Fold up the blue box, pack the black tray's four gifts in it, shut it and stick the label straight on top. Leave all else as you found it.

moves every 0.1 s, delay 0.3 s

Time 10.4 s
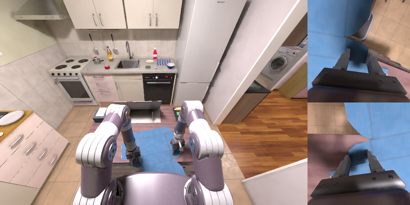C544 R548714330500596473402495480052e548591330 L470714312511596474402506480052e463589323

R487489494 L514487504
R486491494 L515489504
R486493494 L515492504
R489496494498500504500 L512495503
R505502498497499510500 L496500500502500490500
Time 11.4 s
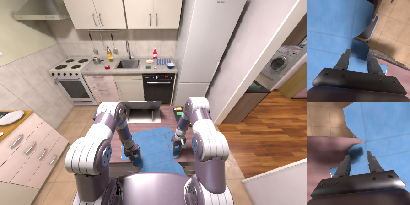C544 R548706330488594469404481480050e551583327 L471705313524594477404519479050e459581317

R500510499 L500510499
R500504499500500501500
L500500498500500500500
hold
hold
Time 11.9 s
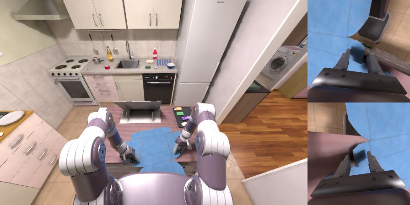C544 R550714330470589466409463481050e563595330 L468713312541589481409537482050e445593315

hold
R499499499
L500499498
R500499498
hold
R500499499
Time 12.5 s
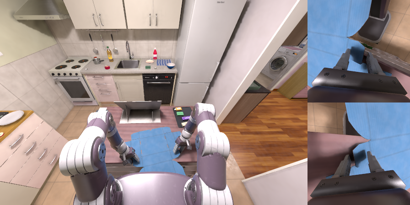C544 R550714330470589466409463481050e563595330 L468713312541589481409537482050e445593315

hold
R497499499 L503499500
R491498498 L508498502
R488493497 L511493503
R488485496 L511486502
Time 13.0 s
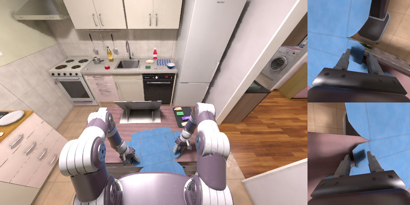C544 R550713330470589466409463481050e563595330 L469713312541589480409537482050e445593315

R487480496 L512481502
R483480495 L517481503
R480482494 L520482504
R479484494 L523484504
R477488494 L524487505
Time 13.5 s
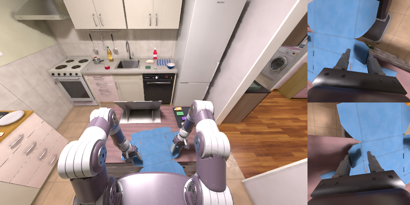C544 R544707329471590466409463481050e559589329 L474707314540590480409537482050e450588315

R476492494 L524492504
R476498493499500502500 L524499505500500498500
R476505494499500503500 L524505505501500496500
R478511495499500505500 L523511504501500495500
R480516495499500507500 L520516503501500494500
